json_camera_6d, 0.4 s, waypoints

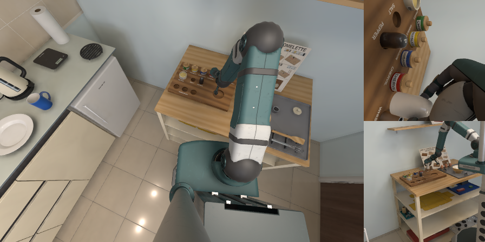R 254 -311 927, 56 -13 82, -62 -72 31, 17, tips 15 24 124, 16 66 125, 7 45 63. Base. Camera 1727, 0 -39 -92
{"arm": {"position": [0.254, -0.311, 0.927], "rotation": [-0.549, 0.683, 0.482, -0.625, -0.719, 0.306], "gripper": 0.017, "thumb": [0.015, 0.024, 0.124], "index": [0.016, 0.066, 0.125], "middle": [0.007, 0.045, 0.063]}, "base": [0.000, 0.000, 0.000]}

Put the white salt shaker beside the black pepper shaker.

{"arm": {"position": [0.156, -0.338, 0.936], "rotation": [-0.475, 0.758, 0.448, -0.740, -0.619, 0.263], "gripper": 0.002, "thumb": [0.016, 0.037, 0.122], "index": [0.017, 0.054, 0.122], "middle": [0.007, 0.045, 0.063]}, "base": [0.000, 0.000, 0.000]}
